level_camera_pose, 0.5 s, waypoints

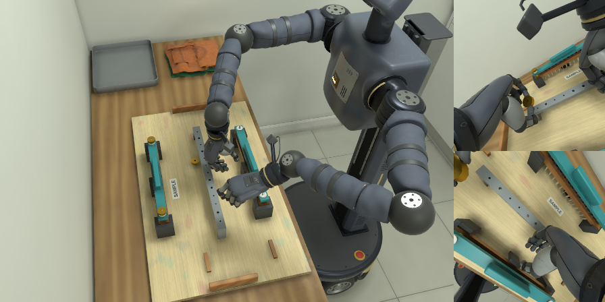R 24 1034 871, 59 78 22, -74 63 -25, 30, tips 15 24 124, 21 69 125, 4 69 126, -13 70 121, -28 72 109. L 27 986 696, -29 96 5, 93 27 25, 10, tips 17 -29 107, 18 -64 107, 7 -45 63, -10 -43 56, -22 -42 51. Base. Camera 1143, 1 75 67, 100 -1 0
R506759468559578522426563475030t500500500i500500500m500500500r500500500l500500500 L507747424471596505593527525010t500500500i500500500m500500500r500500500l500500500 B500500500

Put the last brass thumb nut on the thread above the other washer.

L513751433485599495567513573000t500495498i501507497m500500501r500501500l501500500
